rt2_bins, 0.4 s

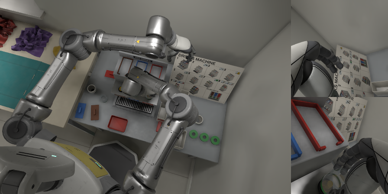R 595 -16 216, 0 0 -100, 74 -68 0, 39, tips 14 23 134, 26 77 135, 7 79 135, -11 47 60. L 715 -94 519, 0 0 -100, -65 76 0, 67, tips 12 -9 134, 26 -92 136, 7 -93 135, -11 -44 71. Base. Camera 258 -215 1271, 27 19 -94, 56 -83 0

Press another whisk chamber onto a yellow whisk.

0 128 128 114 128 128 128 195 128 128 128 128 128 128 128 128 128 128 128 128 128 128 128 128 128 128 91 128 128 128 128 128 128 128 128 128 128 128 128 128 128 128
